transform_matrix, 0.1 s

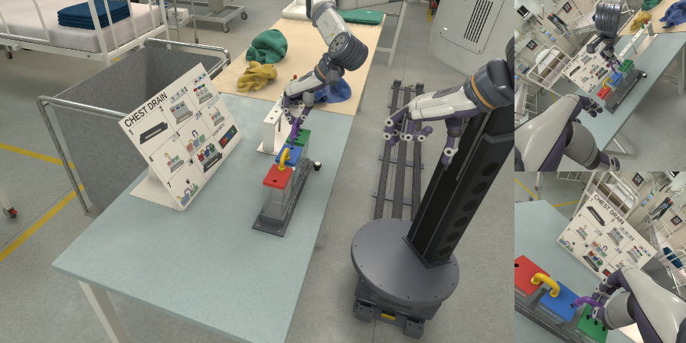R 566 -26 232, 1 -1 -100, 84 -55 1, 6, tips 15 35 124, 24 57 125, 6 56 125, -10 40 61, -20 38 57. L 471 326 359, 0 0 -100, -56 83 0, 81, tips 15 2 125, 24 -95 125, 6 -95 126, -10 -40 66, -21 -38 59. Camera 902 741 724, -22 -74 -63, -96 28 0
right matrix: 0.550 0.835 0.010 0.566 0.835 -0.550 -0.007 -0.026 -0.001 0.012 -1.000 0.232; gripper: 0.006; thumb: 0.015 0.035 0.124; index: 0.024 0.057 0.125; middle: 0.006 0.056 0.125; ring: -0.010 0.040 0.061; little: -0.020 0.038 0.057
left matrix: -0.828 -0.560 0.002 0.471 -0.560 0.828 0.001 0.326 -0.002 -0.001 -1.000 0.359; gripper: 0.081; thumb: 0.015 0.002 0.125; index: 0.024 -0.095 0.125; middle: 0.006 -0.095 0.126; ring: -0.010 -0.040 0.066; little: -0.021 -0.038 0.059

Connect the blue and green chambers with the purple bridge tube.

right matrix: 0.550 0.835 0.001 0.566 0.835 -0.550 -0.005 -0.027 -0.004 0.004 -1.000 0.226; gripper: 0.000; thumb: 0.017 0.050 0.119; index: 0.022 0.050 0.123; middle: 0.006 0.049 0.122; ring: -0.010 0.040 0.060; little: -0.019 0.038 0.057
left matrix: -0.828 -0.560 0.002 0.472 -0.560 0.828 0.001 0.326 -0.002 -0.001 -1.000 0.358; middle: 0.006 -0.094 0.125; little: -0.021 -0.039 0.059
